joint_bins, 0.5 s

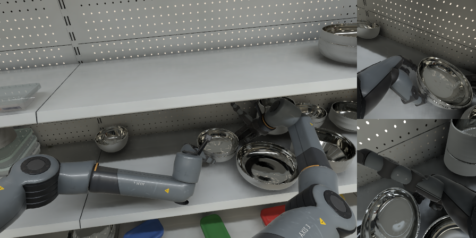R joints 35 64 -16 48 -84 74 -155, 642 -442 39, -1 77 -63, 79 -39 -48, 41, tips 124 0 31, 25 62 125, 6 53 122, -13 34 64. L joints 88 -1 -94 72 31 -69 168, 580 -306 31, 38 -65 -66, -81 -58 11, 46, tips 16 -4 124, 27 -89 125, 6 -44 72, -13 -40 63. Torso joints 664. Camera 1 -197 571, 84 -5 -54, -10 -99 -7

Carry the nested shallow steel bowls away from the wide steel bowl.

132 132 127 136 127 132 138 105 128 128 128 128 128 128 128 128 128 128 128 128 123 137 143 139 122 119 116 114 128 128 128 128 128 128 128 128 128 128 128 128 129
